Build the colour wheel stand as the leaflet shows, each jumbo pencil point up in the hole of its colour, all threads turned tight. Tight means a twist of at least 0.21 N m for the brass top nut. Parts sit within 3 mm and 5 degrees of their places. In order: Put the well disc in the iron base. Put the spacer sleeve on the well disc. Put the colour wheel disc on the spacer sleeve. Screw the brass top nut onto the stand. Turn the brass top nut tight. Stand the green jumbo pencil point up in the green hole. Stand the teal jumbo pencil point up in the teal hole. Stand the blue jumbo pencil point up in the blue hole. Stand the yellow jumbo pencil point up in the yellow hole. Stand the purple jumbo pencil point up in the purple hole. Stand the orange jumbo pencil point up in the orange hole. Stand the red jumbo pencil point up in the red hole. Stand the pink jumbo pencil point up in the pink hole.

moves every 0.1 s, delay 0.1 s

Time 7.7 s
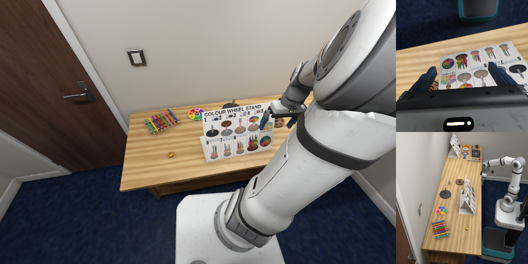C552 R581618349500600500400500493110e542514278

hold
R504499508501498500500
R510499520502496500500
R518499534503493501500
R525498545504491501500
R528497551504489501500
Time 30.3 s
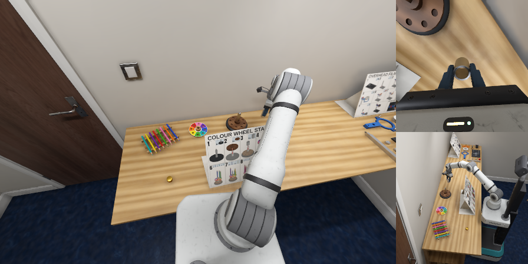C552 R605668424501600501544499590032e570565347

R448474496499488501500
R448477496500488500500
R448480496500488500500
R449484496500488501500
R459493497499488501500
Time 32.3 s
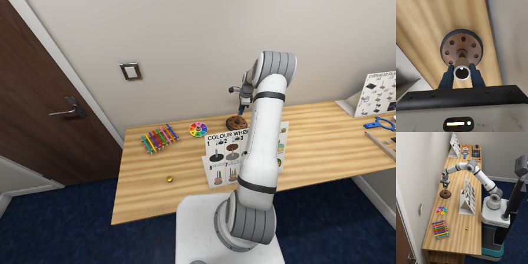C552 R568665421500600500511500599032e552554345

R500525500
R500522500
R500516500
R500512500
R500506500
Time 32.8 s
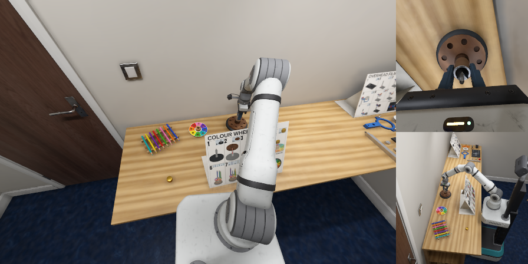C552 R568677421500600500511500599032e553560349

hold
hold
R500501500500500500518
hold
hold
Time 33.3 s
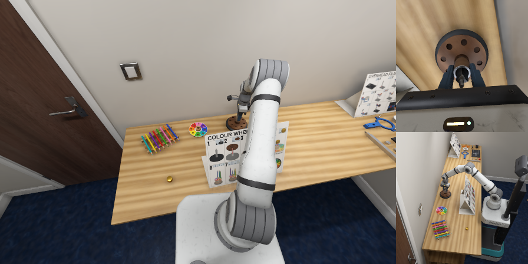C552 R568678421500600500511500599038e553561350

hold
hold
hold
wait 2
R500489499
R500478499
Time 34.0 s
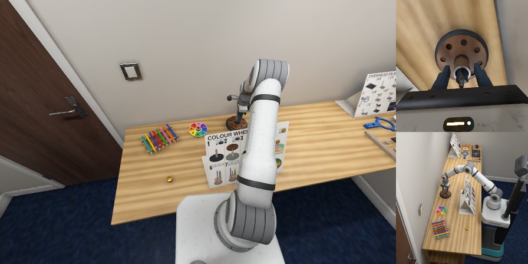C552 R568678421500600500511500599050e553560349

R500465500
R498460500500499500500
R492464499500492500500
R483474497500484500512
R468486494499478500500
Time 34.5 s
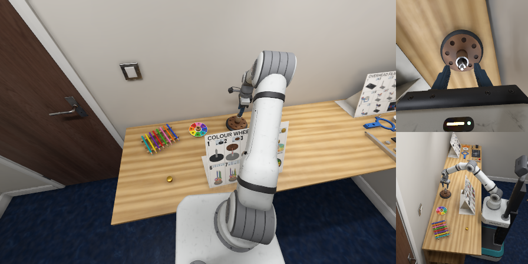C552 R567662421500600501507499600050e551552344

R456495493499475500500
R448504492500475500500
R447510491500477500500
R448514490500479500500
R449516491499479501500
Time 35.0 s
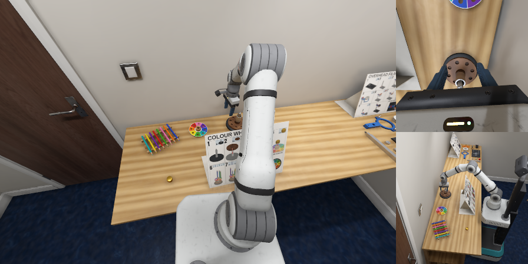C552 R542662416501600500462500592062e537547342

R449517491499479501500
R449519491500480501500
R450521491500480501500
R451523491500479500500
R455525492500477500500
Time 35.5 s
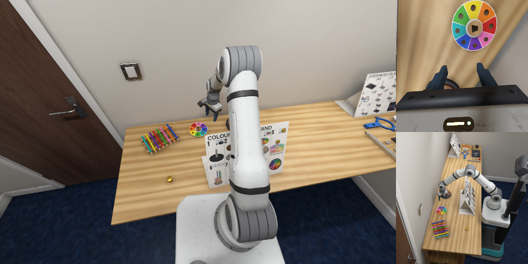C552 R516672412500600500431500572062e524551344

R460527493500477501500
R473524495500481501500
R485519497500486500500
R493510499501492500500
hold
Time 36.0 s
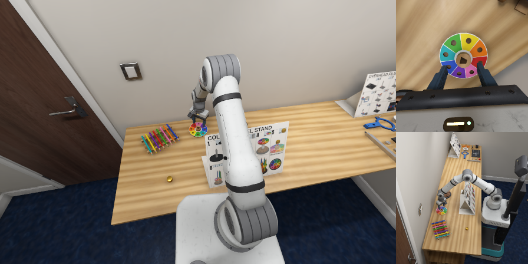C552 R501683409500600500412500547062e516557347

hold
hold
hold
hold
R500512499
R500523499
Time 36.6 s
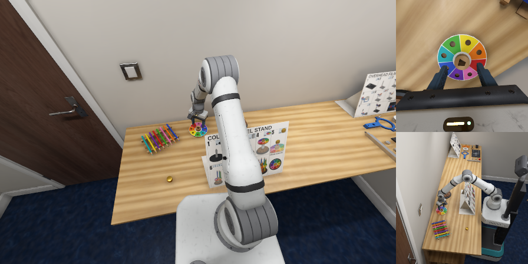C552 R500684409500600501410500544062e516558348

R500525500499499500500
R500518501
R500509500
R500503500
hold
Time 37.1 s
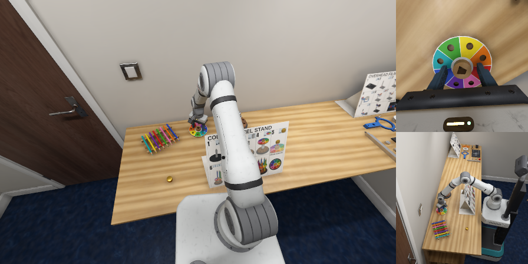C552 R500693409500600500410500544062e515564351

R500500499500500500466
hold
hold
hold
hold
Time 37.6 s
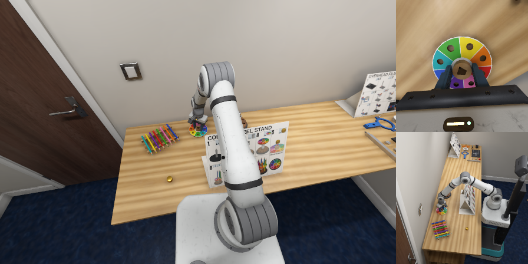C552 R500693409500600500410500544038e515564351

hold
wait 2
R500489500
R501478500500498500500
R502474501500485500500
R505477501500470500500
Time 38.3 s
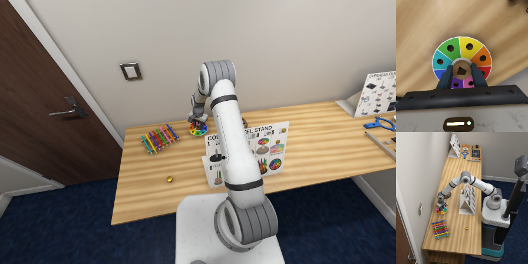C552 R500689409500600500410500543037e515561349

R508480502500461500500
R511482502500459500500
R513483503500458500500
R514484504500458500500
R516484505500458499500
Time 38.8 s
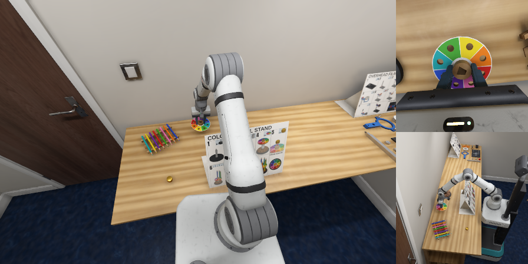C552 R505679410500600500402500479037e519555346

R518484505500458499500
R519485505500458500500
R520485505500458500500
R520486505500458500500
R520486505500458500500
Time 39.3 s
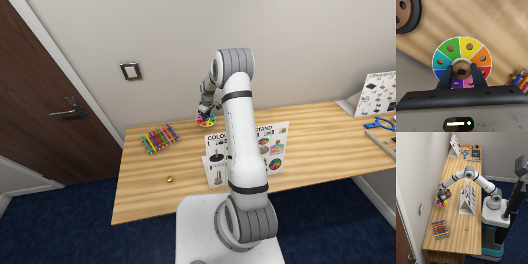C552 R515670413500600501450501413037e525550343

R521486506500458500500
R521486506500458500500
R521486506500458499500
R521487505500458499500
R521487505500458500500
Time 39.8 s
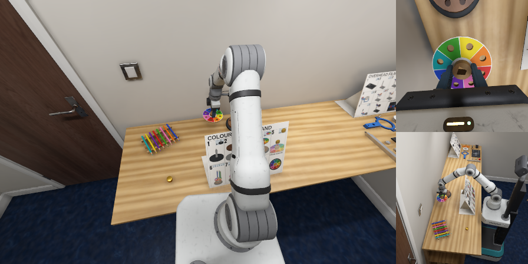C552 R526663416500600501523501403037e531548342

R521487505500459500500
R517489505500465500500
R513492503500473500500
R507495502500485500500
hold
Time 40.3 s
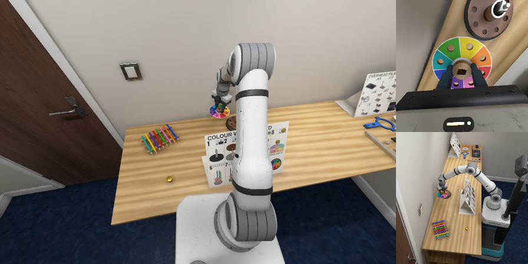C552 R534658418500600501573500432037e535547341

hold
hold
R512500500
R526500501
R538500502501500501500
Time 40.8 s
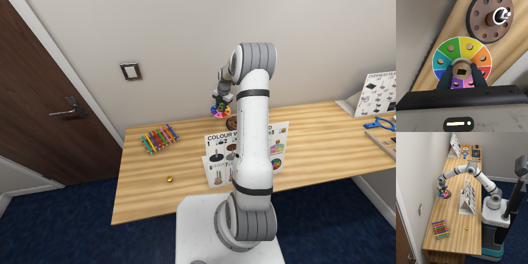C552 R536658419500600501576500435037e536547341

R542500503
R544500503
R543500502
R535501502
R526502501
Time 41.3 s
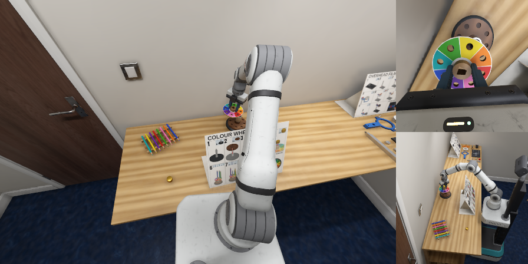C552 R557658420499600501576502435037e547549342

R519502501
R516503501
R511507500
R507511500
R503512500
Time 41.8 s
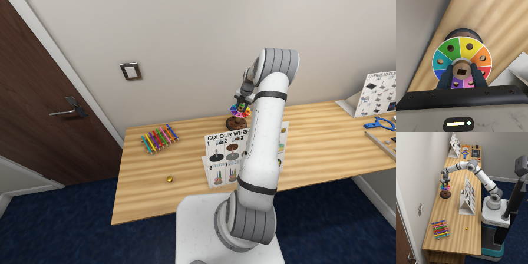C552 R568660421499600501576501435037e552551343

R501510500
R500509500
R499508500
R499509500
R500510500
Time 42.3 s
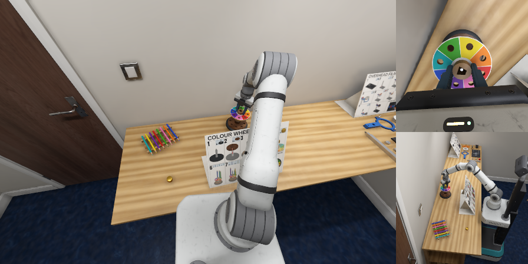C552 R568666421499600501576501435037e553554345

R500510500
R500510500
hold
R500502500
hold
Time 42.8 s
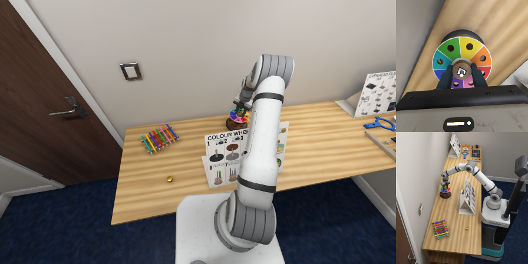C552 R568671421500600501576501435037e553557347

hold
R500501500500500500517
hold
hold
hold
hold
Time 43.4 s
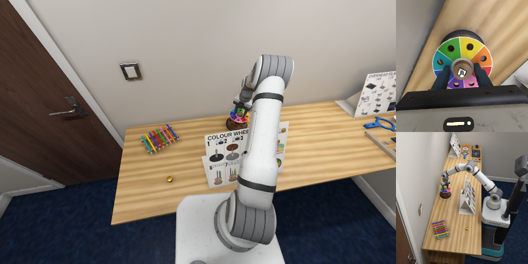C552 R568671421500600501576501435054e553557347

hold
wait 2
R500489499
R500478499
R496468497500500499500
R489466492499501499500
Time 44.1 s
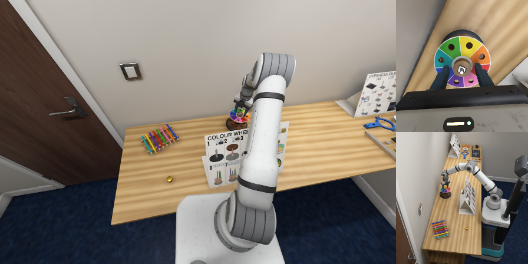C552 R568665421500600502576501435054e552552344

R476468485498501498500
R465474478497501497503
R457482473497501497500
R454489471498502498500
R453495470498502498500
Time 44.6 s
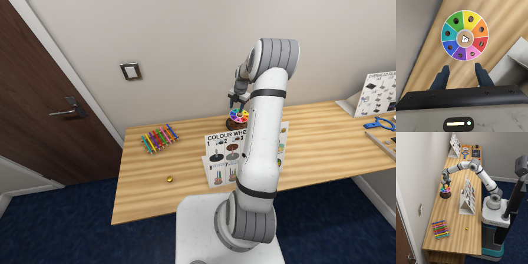C552 R555652412504600498575496434055e544542336

R453498470498501498500
R452501470498500499500
R453503469498500499500
R454504468498501499500
R454505468
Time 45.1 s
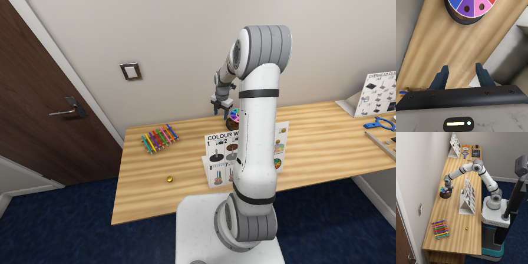C552 R528652394507600495573491433057e529533326

R454507468499500499500
R455508467
R456509466499499500500
R458510465
R459511464
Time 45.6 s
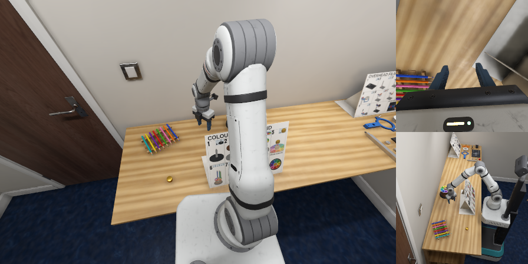C552 R506656379509599494573490433057e520530320

R459512462
R461513461499499501500
R463514460500498501500
R466515458500498502500
R468516457501498502500
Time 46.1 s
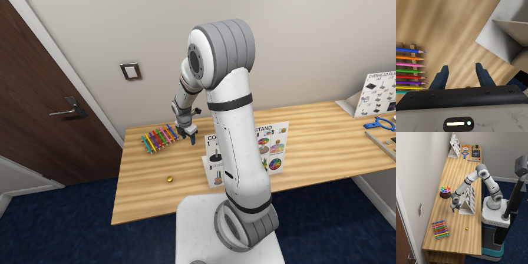C552 R484663357508599494575490434057e506529312

R470518457501498502500
R471520456501498503500
R472523456501497503500
R475525457501497503500
R478527462502497504500
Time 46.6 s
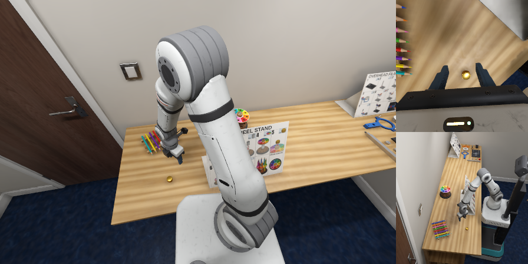C552 R468673334505600497578494438057e493532307

R482528468502497504500
R488524478502497503500
R493518487501498502500
R497509495
R499503498
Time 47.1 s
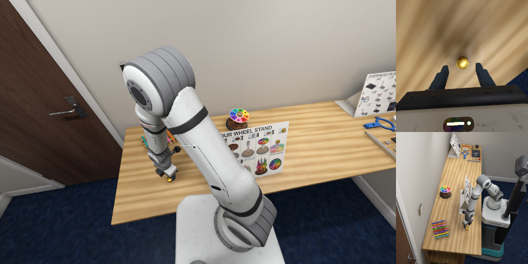C552 R462685322500600500581500441057e483538306

hold
hold
R500511500
R501522500
R500525500
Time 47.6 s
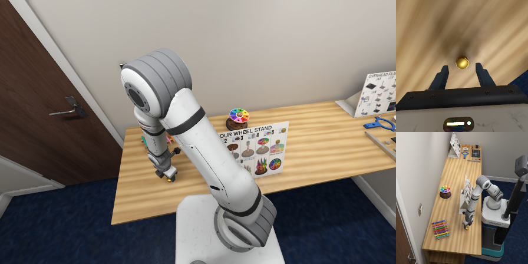C552 R461687321500600500581500441057e481539307

R500518500500500501500
R500509500
R501503500
hold
R500500499500500500465
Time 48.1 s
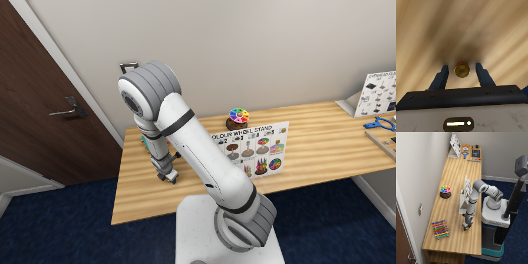C552 R462695321499600500581501441057e477545311

hold
R500500500
hold
hold
hold
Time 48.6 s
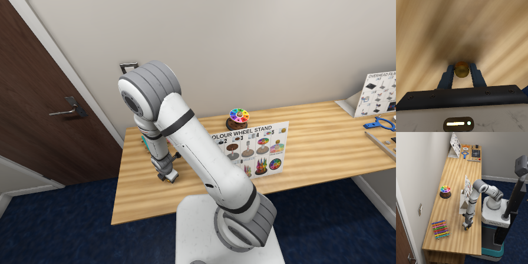C552 R462695321499600500581501441032e477545311

hold
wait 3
R500488500
R501475502
R505464510500502500500
R510460521500503500500
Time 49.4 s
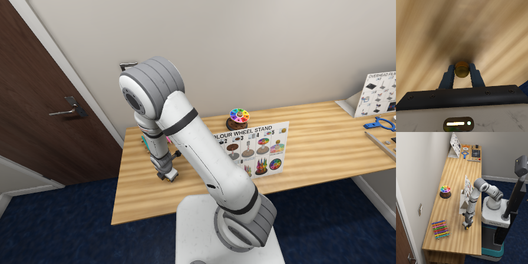C552 R462690322499600500581501441031e480541308

R515462533500504500500
R519466541500505500500
R522472545500505500500
R524475547500504499500
R527479547500504499500
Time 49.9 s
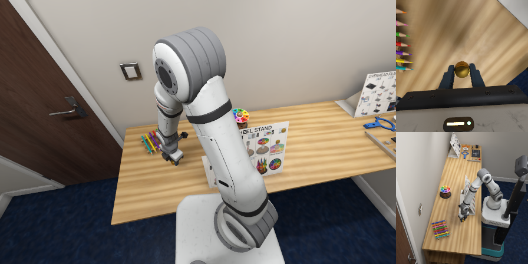C552 R471671341499600500576501435031e501529309

R529482547500503499500
R532484546500503500500
R534486546500503499500
R537487544501502499500
R539489542501501499500
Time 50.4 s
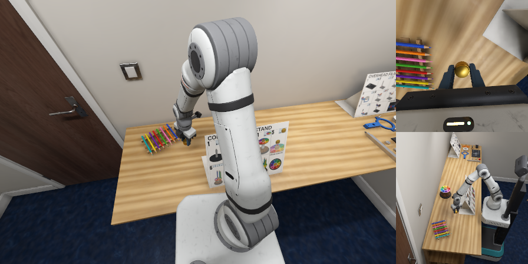C552 R487662365499600499572500430031e513529316

R542490539501501500500
R543492538
R545493536
R546494535
R547494534500499500500
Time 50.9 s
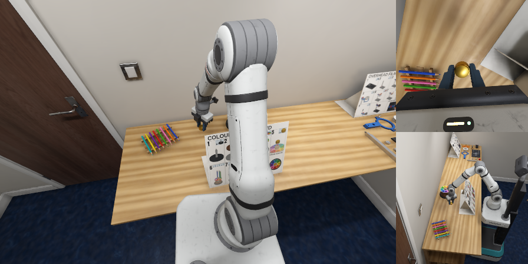C552 R507658383499600500571501430031e522531322

R548495533500498500500
R548496531501498499500
R549497530501498499500
R549498530501497500500
R550499530500497500500
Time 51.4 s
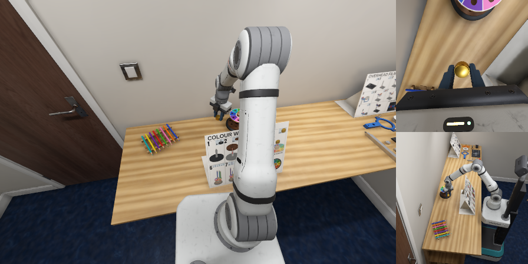C552 R532655400499600500573501432031e534536330

R550501529500497499500
R550502528500496499500
R548506526501496500500
R544509524501495500500
R533511518500496500500
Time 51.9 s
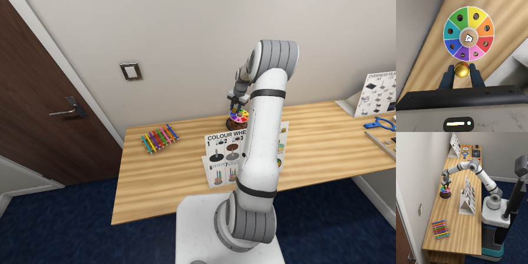C552 R560657416499600500578501437031e549548341

R521511512500496499500
R510507505
hold
hold
hold
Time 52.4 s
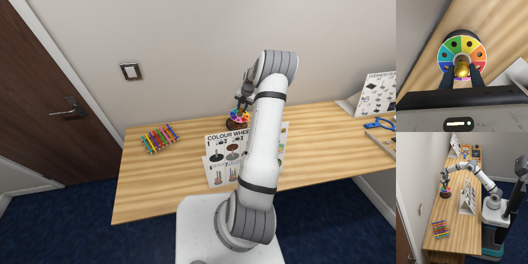C552 R569661421500600500581500441031e552552344

R499502500500492501500
R499504500500485501500
R500506500500485500500
R500507499500489500500
R500508499500494500500
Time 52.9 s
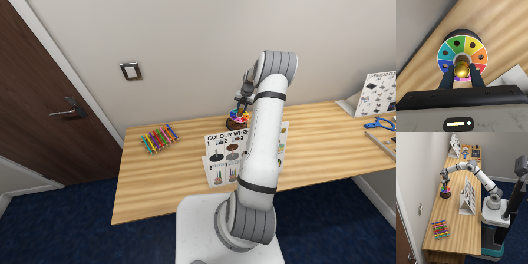C552 R568662421499600500589501454031e553553344

R500507500
R500504500
hold
hold
R500501500500523500500
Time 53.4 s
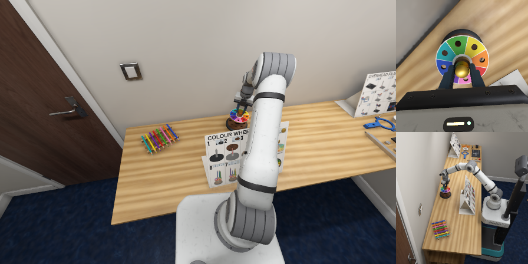C552 R568665421499600500591501459031e553555345

R500501500500546500500
R500501500500558500500
R500501500500559500500
R500501500500559500500
R500501500499559500500
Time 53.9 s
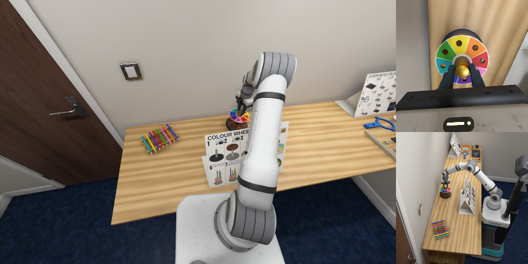C552 R568665421499600501531501405031e553554345

R500501500499559500500
R500501500499559500500
R500501501499559500500
R500501501499559500500
R500501501499559500500
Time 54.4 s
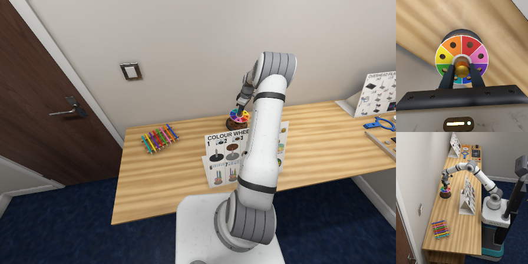C552 R568665421499600500433500426031e553554345

R500501501499560500500
R500501501500560500500
R500501501500559500500
R500501501500559500500
R501501501500559500500
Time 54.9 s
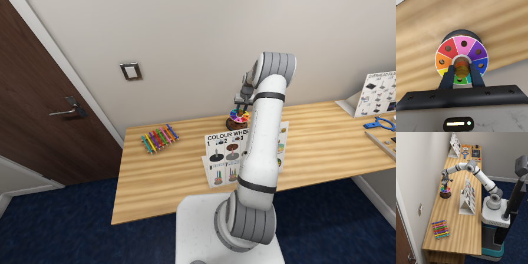C552 R568665421499600500402499522031e553554346

R501501501500559500500
R501501501500559500500
R501501501499559500500
R501501501499559500500
R501501501500559500500
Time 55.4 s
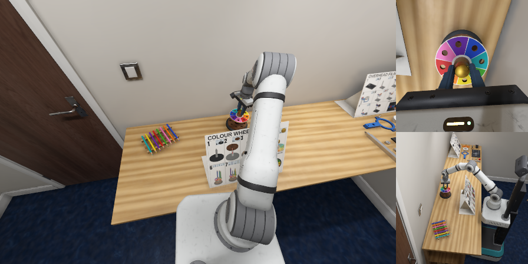C552 R568665421499600500480500598031e553554346

R501501501500559499500
R501501500499559499500
R501501500499559500500
R501501500500559500500
R501501500499559500500
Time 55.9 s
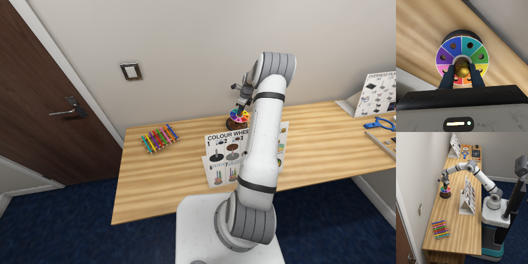C552 R568665421499600501575500566031e553554345

R501501500499559500500
R501501500500555500500
R501501500500536500500
hold
hold
